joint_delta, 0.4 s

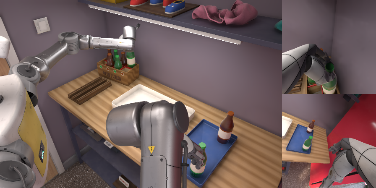R joints 55 78 -15 126 -101 100 -126, 482 -276 1215, 0 0 -100, 100 0 0, 104, tips 9 -10 133, 25 112 135, 7 113 135, -11 113 131. L joints 58 76 -62 78 41 -94 154, 678 729 1116, 48 36 -80, 58 -81 -2, 19, tips 16 -32 134, 26 -66 135, 7 -70 135, -11 -46 60. Torso joints 771. Base. Camera 302 -557 1694, 26 76 -60, 94 -34 -2

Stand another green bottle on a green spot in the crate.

R498501501501500499500500 L471475476473495541526485t501475491i497513495m499512495r500500500 B500500500
